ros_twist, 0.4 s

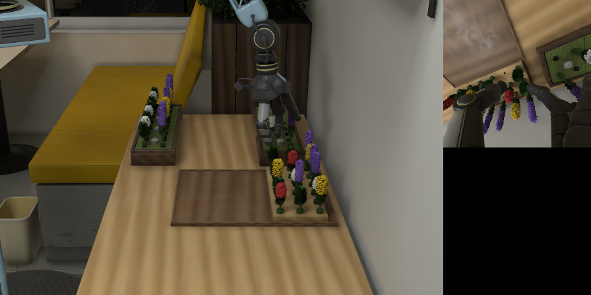R 700 -396 140, 7 -11 -99, 83 55 0, 40, tips 0 -33 176, 30 124 157, 0 30 178, -30 121 160. Base. Camera -224 -1707 780, 46 80 -39, 87 -50 0

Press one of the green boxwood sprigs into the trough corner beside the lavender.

twist: {linear: {x: -0.001, y: -0.002, z: -0.021}, angular: {x: 0.00, y: 0.00, z: 0.00}}
gripper: {position: 0.040}
thumb: {thumb_x: 0.000, thumb_y: 0.000, thumb_z: 0.000}
index: {index_x: 0.000, index_y: 0.000, index_z: 0.000}
middle: {middle_x: 0.000, middle_y: 0.000, middle_z: 0.000}
ring: {ring_x: 0.000, ring_y: 0.000, ring_z: 0.000}
cmd_vel: {linear: {x: 0.000, y: 0.000}, angular: {z: 0.000}}
